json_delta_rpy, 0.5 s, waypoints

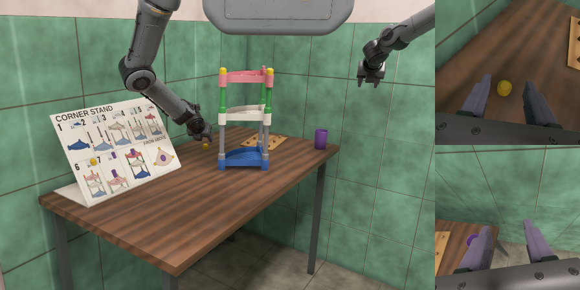R 563 -432 1039, 76 -20 -61, -26 -97 0, 48. L 611 224 777, 77 -15 -62, -19 -98 0, 50. Base. Camera -915 75 1245, 95 6 -31, 6 -100 1

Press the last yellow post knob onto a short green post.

{"right": {"position": {"x": -0.2, "y": 0.4, "z": -0.2}}, "left": {"position": {"x": 11.0, "y": -0.2, "z": -20.8}, "rotation": {"roll": 0.1, "pitch": 0.1, "yaw": 0.1}}, "base": {"forward": -0.1, "left": -0.1, "turn_left": 0.0}}
